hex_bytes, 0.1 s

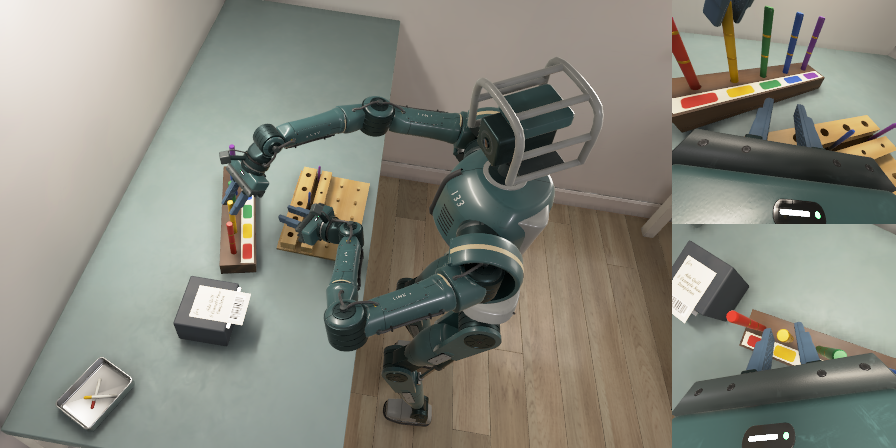R -195 1065 853, -47 82 -34, -60 -1 80, 30. L -51 1128 881, -80 29 53, 55 0 84, 30. Base. Camera 1219, 6 80 60, 100 -7 0

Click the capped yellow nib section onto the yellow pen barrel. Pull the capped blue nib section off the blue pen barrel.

84781B793800800800BAC80F882829800800800BA1800800800
